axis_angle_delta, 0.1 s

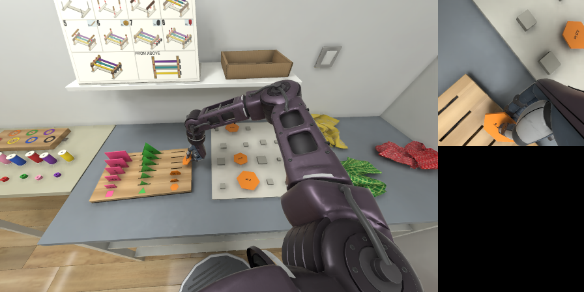R 529 -113 62, 21 65 -73, -22 -70 -68, 0, tips 13 31 104, 20 44 105, 6 43 105, -9 36 47, -18 35 43. Base. Head -28 47. Camera 122 -40 557, 60 -32 -73, -47 -88 0

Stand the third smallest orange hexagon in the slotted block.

position: 0.3 0.6 0.2; rotation: -0.29 0.04 0.96 8.9; thumb: 0.0 0.4 -0.2; index: -0.1 -0.2 -0.1; middle: -0.1 -0.2 -0.1; ring: 0.0 -0.1 0.0; little: 0.0 0.0 0.1
base: 0.0 0.0 0.0
head: -0.1 0.0
